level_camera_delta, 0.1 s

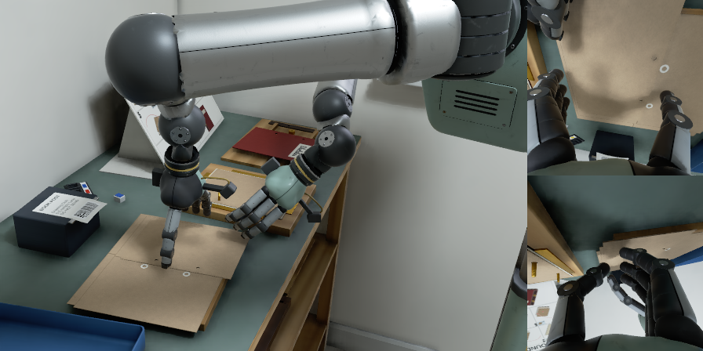R -13 599 962, -72 70 -5, -8 -15 -99, 14, tips 0 -17 145, 23 15 146, 0 15 147, -23 15 147. L -122 599 909, -3 99 13, -23 12 -97, 126, tips 0 78 143, 23 -78 144, 0 -79 143, -23 -79 144. Base. Camera 654, 2 46 89, 100 -5 0

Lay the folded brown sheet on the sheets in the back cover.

R506498499500500500501t500500500i500500500m500500500r500500500 L500503503497500503500t500513492i500489493m500489493r500489493 B500500500
